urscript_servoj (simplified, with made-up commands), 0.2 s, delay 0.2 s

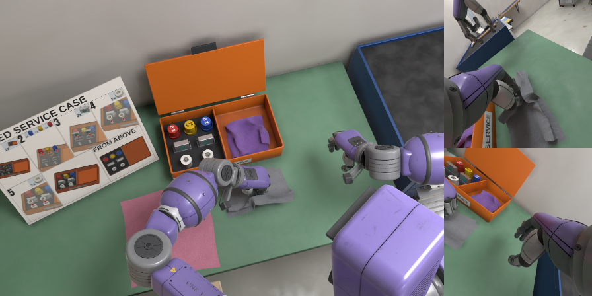R joints 98 67 -91 137 44 -77 79, 416 -199 143, 1 0 -100, 100 -5 1, 45, tips 15 17 124, 23 77 125, 6 77 125, -10 40 66. L joints 99 35 -107 90 117 -44 -60, 445 33 36, 0 -1 -100, 14 99 -1, 0, tips 15 -42 122, 21 -54 125, 4 -52 124, -13 -48 122. Torso joints 493. Base. Camera 69 255 1300, 39 -13 -91, -38 -93 -3
right: servoj([1.7152, 1.1772, -1.5855, 2.3987, 0.7626, -1.3373, 1.3721])
right: rq_move(135)
right: set_thumb([0.015, 0.017, 0.124])
right: set_index([0.023, 0.077, 0.125])
right: set_middle([0.006, 0.077, 0.125])
right: set_ring([-0.010, 0.040, 0.066])
left: servoj([1.7336, 0.6068, -1.8599, 1.5779, 2.0396, -0.7655, -1.0409])
left: rq_move(255)
left: set_thumb([0.015, -0.042, 0.122])
left: set_index([0.021, -0.054, 0.125])
left: set_middle([0.004, -0.052, 0.124])
left: set_ring([-0.013, -0.048, 0.122])
set_torso([0.493])
set_base([0.000, 0.000, 0.0000])

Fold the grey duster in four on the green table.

right: servoj([1.7130, 1.1760, -1.5873, 2.3967, 0.7607, -1.3362, 1.3727])
right: set_ring([-0.010, 0.041, 0.066])
left: servoj([1.7872, 0.6157, -1.8751, 1.6060, 2.0687, -0.7779, -1.0222])
left: set_thumb([0.018, -0.058, 0.116])
left: set_index([0.020, -0.043, 0.121])
left: set_middle([0.005, -0.049, 0.123])
set_base([0.000, 0.000, 0.0002])
